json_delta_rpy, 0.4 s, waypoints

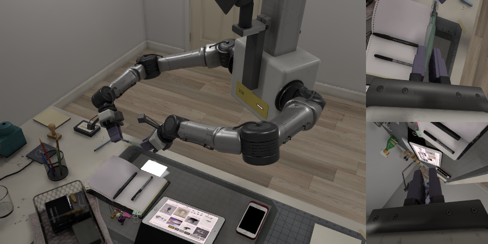R 632 -111 159, 6 83 -56, -56 -43 -71, 11. L 552 -6 172, 46 -56 -69, -77 -64 0, 11. Base. Camera 889 911 1037, -37 -69 -62, -88 48 -1

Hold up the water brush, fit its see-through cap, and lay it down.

{"right": {"position": {"x": -4.6, "y": 8.4, "z": -0.4}, "rotation": {"roll": 0.7, "pitch": 0.6, "yaw": 1.4}, "grip": 0.00}, "left": {"position": {"x": 4.0, "y": -4.6, "z": 1.2}, "rotation": {"roll": -1.0, "pitch": -1.0, "yaw": 0.1}, "grip": 0.00}}
